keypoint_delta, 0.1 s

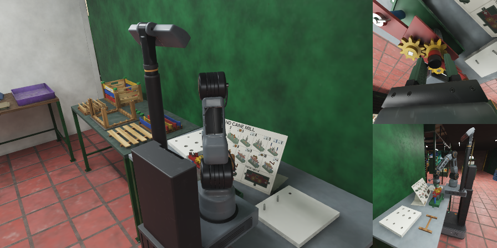R 77 697 1245, 0 100 -1, 100 0 -4, 40. Base. Camera 918, -3 40 92, 100 7 0

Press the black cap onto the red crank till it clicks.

R496474498495500500504501499 B500500500
